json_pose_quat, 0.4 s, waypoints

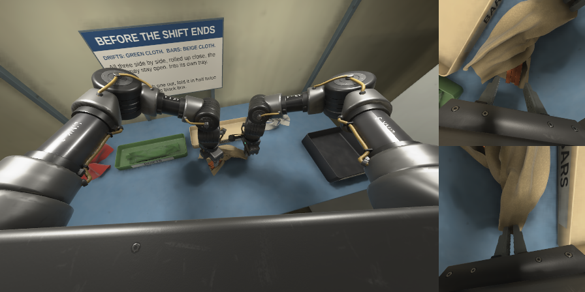R 483 -160 24, 0 0 -100, 98 19 0, 8. L 437 15 56, 0 0 -100, -80 -60 0, 50. Base. Head -3 57. Camera 119 -4 669, 54 -3 -84, -5 -100 0
{"right": {"position": [0.483, -0.160, 0.024], "rotation": [0.001, 0.635, 0.772, -0.001], "gripper": 0.008}, "left": {"position": [0.437, 0.015, 0.056], "rotation": [0.001, -0.895, 0.445, -0.001], "gripper": 0.050}, "base": [0.000, 0.000, 0.000], "head": [-0.051, 1.001]}

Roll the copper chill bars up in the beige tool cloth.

{"right": {"position": [0.482, -0.157, 0.021], "gripper": 0.009}, "left": {"position": [0.433, 0.013, 0.034], "rotation": [0.001, -0.915, 0.404, -0.001], "gripper": 0.045}}
